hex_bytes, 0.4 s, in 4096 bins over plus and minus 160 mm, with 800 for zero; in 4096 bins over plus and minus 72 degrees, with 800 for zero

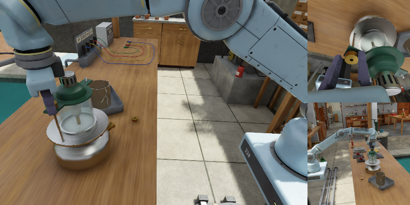R -229 227 338, -1 100 0, -51 -1 86, 35. Base. Camera 460, 3 55 84, 100 -5 0

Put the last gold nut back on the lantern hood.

7207C56397CB84670A850800800800
